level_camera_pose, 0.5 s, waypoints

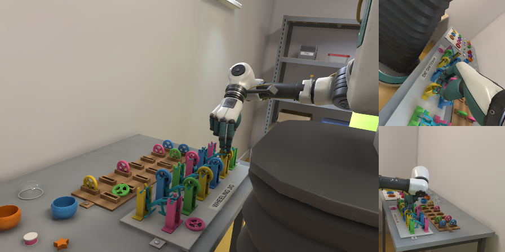R 133 258 773, -2 100 -6, -43 -6 -90, 2, tips 16 38 124, 24 55 125, 8 54 125, -10 43 56, -22 41 51. Base. Camera 359, 3 26 96, 100 -10 0
R533565443498600494457494410002t500500500i500500500m500500500r500500500l500500500 B500500500

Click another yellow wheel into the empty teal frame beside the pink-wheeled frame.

R533568443498600494457494410003t500498500i500502500m500502500r500499500l501499501
